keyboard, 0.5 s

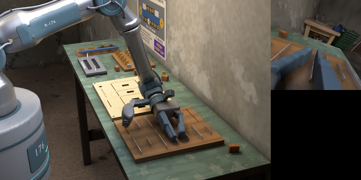R 104 631 1004, 28 28 -92, -95 -6 -31, 13. Base. Camera 651, -1 42 91, 100 3 0

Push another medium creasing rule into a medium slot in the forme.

> d2 f1
